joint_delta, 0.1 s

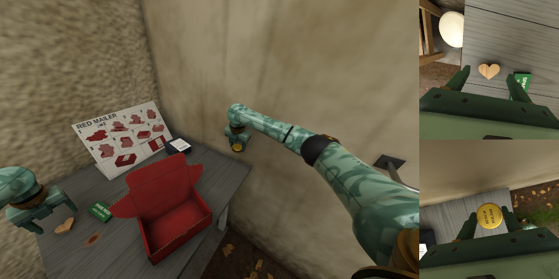R joints 79 46 -65 73 96 -115 122, 606 -408 139, 15 -24 -96, -88 -47 -2, 54. L joints 71 34 -57 60 94 -108 80, 617 331 54, 6 3 -100, 45 -89 0, 81. Torso joints 302. Base. Head -26 34. Camera 161 -38 557, 75 -36 -56, -43 -90 0

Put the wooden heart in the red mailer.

R500500500500500500500490 L479487500469464548463500 B500500500
